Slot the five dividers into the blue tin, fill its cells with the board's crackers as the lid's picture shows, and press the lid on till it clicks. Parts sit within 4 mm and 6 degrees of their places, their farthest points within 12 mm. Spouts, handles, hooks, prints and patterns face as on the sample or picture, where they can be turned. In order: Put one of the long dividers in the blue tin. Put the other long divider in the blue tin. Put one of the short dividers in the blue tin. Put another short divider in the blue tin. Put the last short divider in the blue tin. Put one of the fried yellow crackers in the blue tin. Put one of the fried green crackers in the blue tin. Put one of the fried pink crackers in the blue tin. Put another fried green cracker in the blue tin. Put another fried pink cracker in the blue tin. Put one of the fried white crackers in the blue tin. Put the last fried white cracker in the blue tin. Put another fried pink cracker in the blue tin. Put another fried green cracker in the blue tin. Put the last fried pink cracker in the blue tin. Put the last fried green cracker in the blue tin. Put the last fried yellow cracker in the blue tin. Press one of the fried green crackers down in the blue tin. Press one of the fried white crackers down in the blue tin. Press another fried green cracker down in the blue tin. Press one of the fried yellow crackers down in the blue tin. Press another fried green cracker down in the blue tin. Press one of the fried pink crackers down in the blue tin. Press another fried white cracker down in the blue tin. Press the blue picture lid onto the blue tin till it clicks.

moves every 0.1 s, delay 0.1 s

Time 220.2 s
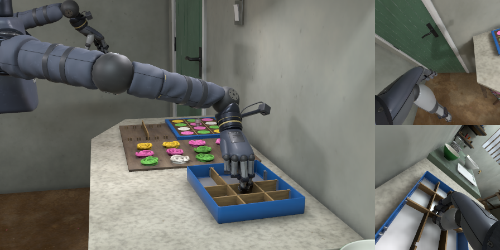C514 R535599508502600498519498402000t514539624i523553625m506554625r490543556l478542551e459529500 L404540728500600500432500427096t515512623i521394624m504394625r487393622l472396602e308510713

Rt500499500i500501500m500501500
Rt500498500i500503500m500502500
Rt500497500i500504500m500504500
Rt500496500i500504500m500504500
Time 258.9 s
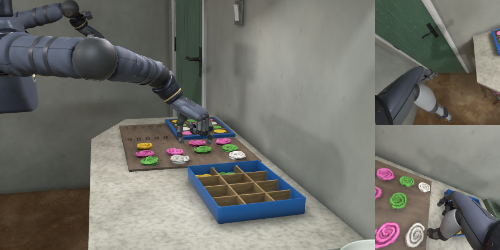C514 R503586566501600506599500487043t515507624i515587625m506543574r490540566l479539560e456520493 L404540728500600500432500427096t515512623i521394624m504394625r487393622l472396602e308510713

R473505539496497501500e519500536
R477506532497498501500
R484508522498499500500
R491509513499499500500
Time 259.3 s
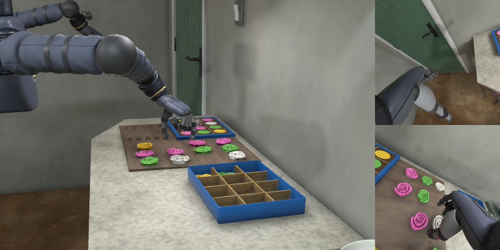C514 R492588582500600501600500490043t515507624i515587625m506543574r490540566l479539560e463521506 L404540728500600500432500427096t515512623i521394624m504394625r487393622l472396602e308510713

R496506506
hold
hold
hold
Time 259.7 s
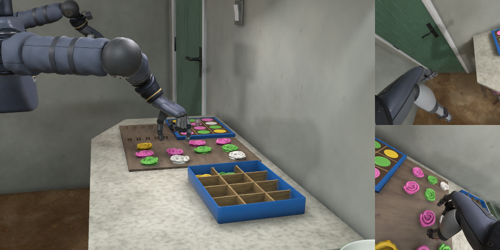C514 R491590584500600500600500491043t515507624i515587625m506543574r490540566l479539560e463522508 L404540728500600500432500427096t515512623i521394624m504394625r487393622l472396602e308510713

R501505500
R501512500
R501519500
R501521500
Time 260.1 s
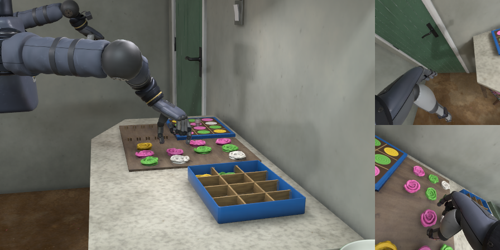C514 R491595584500600500600500491043t515507624i515587625m506543574r490540566l479539560e463524508 L404540728500600500432500427096t515512623i521394624m504394625r487393622l472396602e308510713

R501518500
R500513500
hold
R500502499
